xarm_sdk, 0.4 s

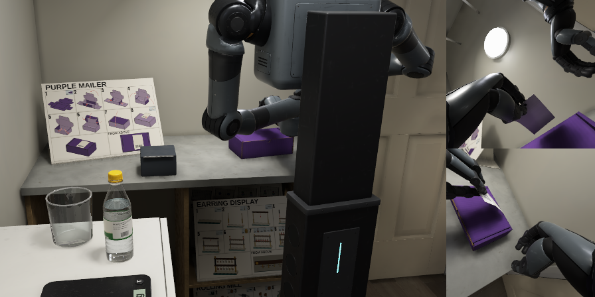R 549 -271 1001, -15 -8 -99, 87 47 -17, 24, tips 17 27 123, 25 66 125, 6 67 125, -14 67 121. L 523 -97 1017, 85 3 -52, -52 -1 -85, 0, tips 17 -41 123, 24 -53 124, 6 -52 124, -13 -49 120. Base. Camera -1048 625 1457, 89 -31 -33, -32 -95 2
right.set_servo_cartesian([549.3, -270.9, 1000.6, -170.1, -0.2, 118.4])
right.set_gripper_position(209)
right.move_thumb(16.8, 26.7, 123.4)
right.move_index(25.3, 66.4, 124.7)
right.move_middle(5.6, 67.3, 124.5)
right.move_ring(-14.4, 67.0, 120.9)
left.set_servo_cartesian([522.6, -96.7, 1016.6, -121.5, 0.2, -88.4])
left.set_gripper_position(0)
left.move_thumb(16.9, -40.5, 122.7)
left.move_index(24.1, -53.5, 124.3)
left.move_middle(5.6, -51.7, 124.4)
left.move_ring(-12.8, -49.1, 119.8)
base.move(0.0, 0.0, 0.0)

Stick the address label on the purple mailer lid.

right.set_servo_cartesian([559.6, -228.5, 999.4, -170.1, -1.6, 116.1])
right.move_thumb(16.8, 26.3, 123.4)
right.move_index(25.5, 66.7, 124.3)
right.move_middle(5.6, 67.5, 124.4)
right.move_ring(-14.4, 66.9, 120.9)
left.set_servo_cartesian([527.4, -99.2, 1007.6, -122.1, 4.7, -94.0])
left.move_thumb(18.8, -51.7, 118.6)
left.move_index(23.1, -46.7, 121.7)
left.move_middle(5.6, -45.3, 121.1)
left.move_ring(-12.7, -49.2, 119.8)
